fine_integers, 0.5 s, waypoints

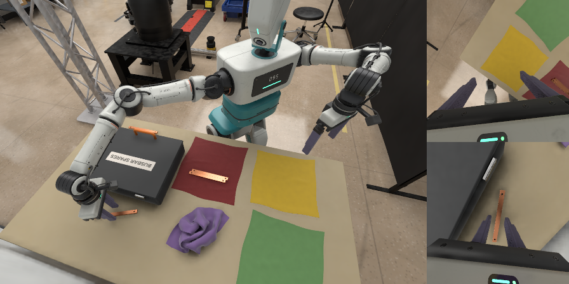R 199 -780 30, 0 0 -100, 92 -40 0, 38. L 441 -7 217, 0 0 -100, 0 -100 0, 128. Base. Camera 612 -551 780, -53 30 -79, 51 86 -2
19924,-78022,3042,26256,17248,7,3823,44063,-707,21665,31411,26,-2,12800,0,0,0

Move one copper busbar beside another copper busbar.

19906,-78029,1399,26259,17238,-3,3023,44067,-711,21665,31411,25,-1,12800,-2,-4,-2
